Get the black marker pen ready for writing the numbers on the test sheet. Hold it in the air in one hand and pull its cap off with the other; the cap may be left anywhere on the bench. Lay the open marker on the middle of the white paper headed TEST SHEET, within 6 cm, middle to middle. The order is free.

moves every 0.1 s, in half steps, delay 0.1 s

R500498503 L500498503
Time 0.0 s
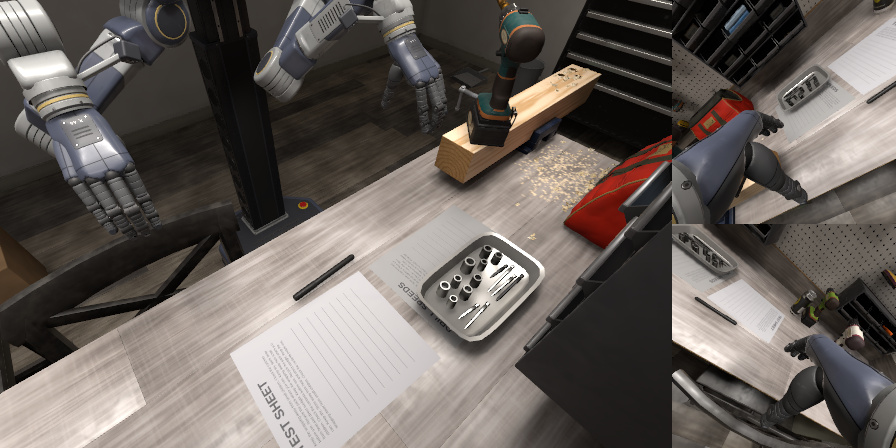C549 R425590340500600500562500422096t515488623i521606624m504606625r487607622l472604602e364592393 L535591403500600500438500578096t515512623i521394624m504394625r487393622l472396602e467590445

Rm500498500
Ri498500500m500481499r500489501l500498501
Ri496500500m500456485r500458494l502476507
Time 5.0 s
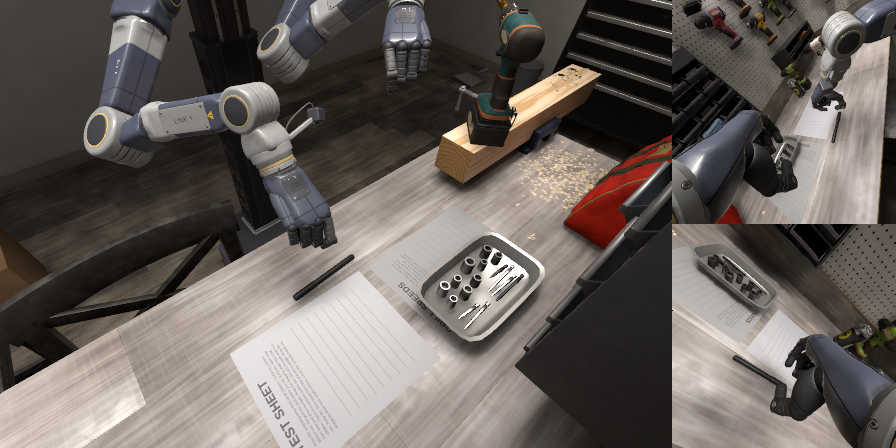C549 R491618344499600500565500424017t517525606i517569608m506544574r490540566l479539560e401591384 L524574392500595469515531594017t517475606i517431607m506457574r490460566l478461560e471577443

R542560505 L491494492493524497500
R532558505 L492496494493520497500
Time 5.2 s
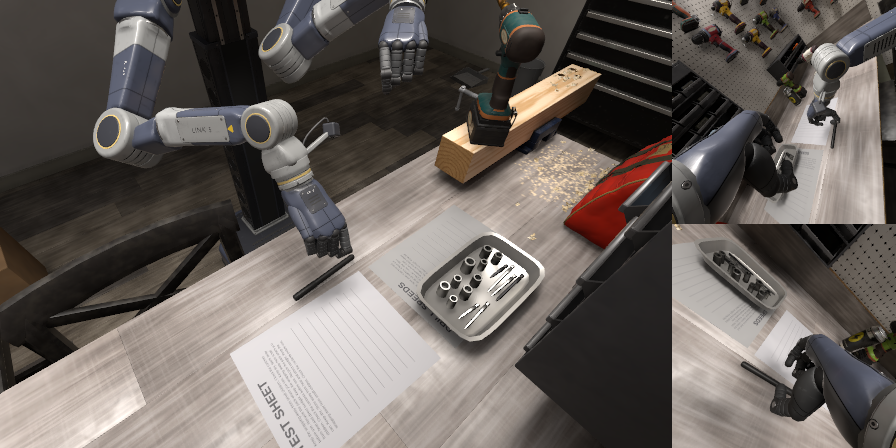C549 R497625345499600500565501424017t517525606i517569608m506543575r490540566l479539560e405592384 L523574390498594466524534591017t516476606i517431607m506457574r490460566l479461560e472577443

R519546505 L493496497494516498500
R509534505 L496498499496512499500
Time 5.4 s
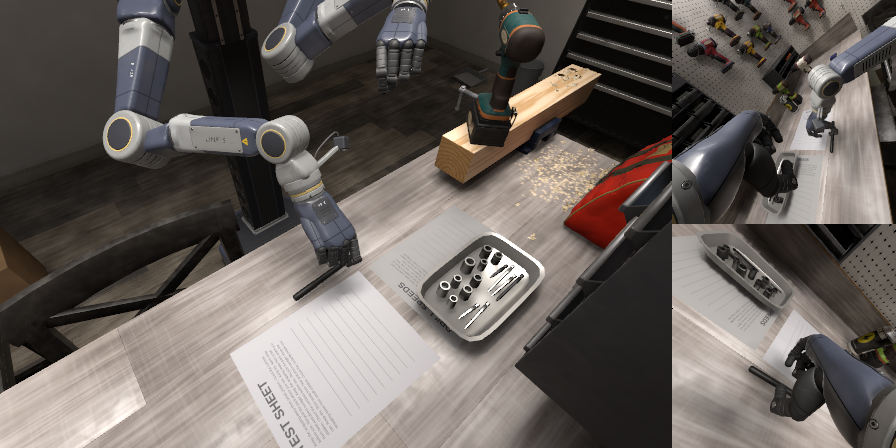C549 R501634345499600500565501424017t517525606i517569608m506543575r490540566l479539560e409594386 L521573389496593463534536587017t516476606i517430607m506457574r490460566l479461560e474577442

R503516503
hold
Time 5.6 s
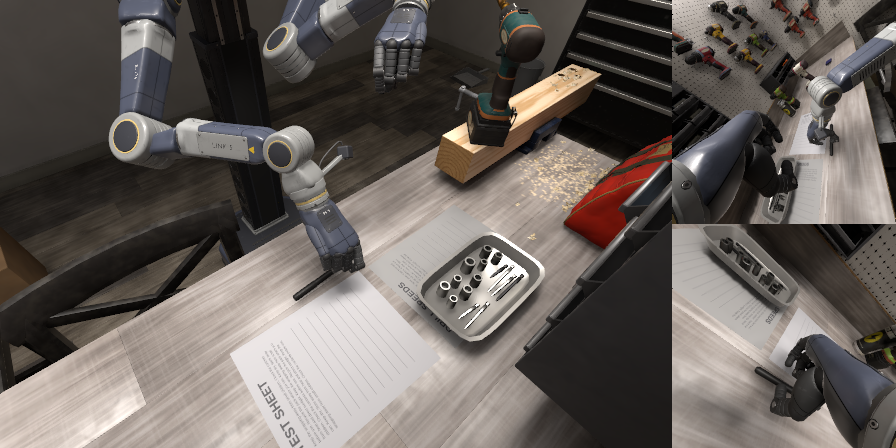C549 R502637345499600500565501424017t517525606i517569608m506543575r490540566l479539560e409595386 L521573389495592462537537585017t516476606i517430607m506457574r490460566l479461560e475576442

R499498502
hold
hold
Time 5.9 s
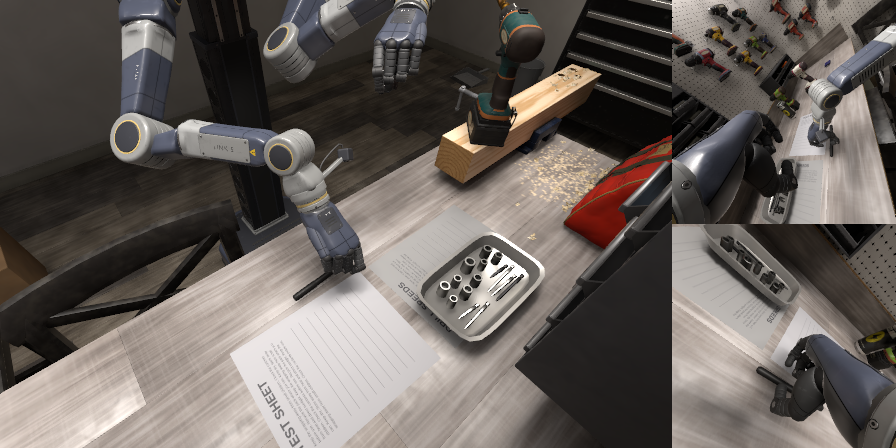C549 R502637345499600500565500424017t517525606i517569608m506543575r490540566l479539560e409595386 L521573389495592462537537585017t516476606i517430607m506457574r490460566l479461560e475576442

hold
R499496504 L499498504
hold
L499498504
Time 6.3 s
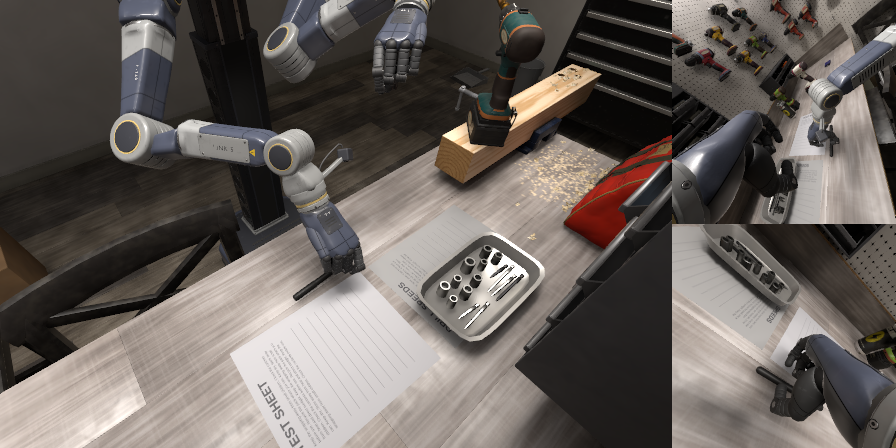C549 R502637345499600500565500424017t517525606i517569608m506543575r490540566l479539560e409595386 L521573389495592462537537585017t516476606i517430607m506457574r490460566l479461560e475576442

hold
hold
R501516506
